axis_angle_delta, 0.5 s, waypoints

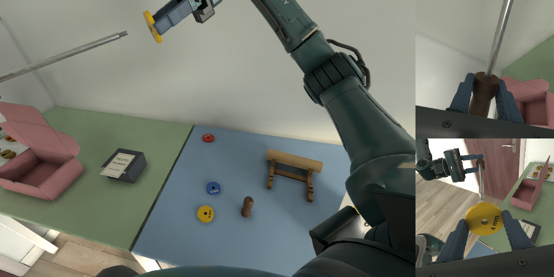R 507 -128 534, -1 88 -48, 100 1 -1, 50. L 509 180 463, 99 -3 -10, -10 -24 -97, 31. Base. Head -26 40. Camera 105 -38 577, 69 -34 -64, -45 -90 0

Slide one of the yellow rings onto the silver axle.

right position: 0.0 2.5 -0.3; rotation: 0.46 0.23 -0.86 0.1; gripper: 4.0
left position: 0.0 0.0 0.0; rotation: -0.88 0.47 0.05 0.3; gripper: 0.0
base: 0.0 0.0 0.0
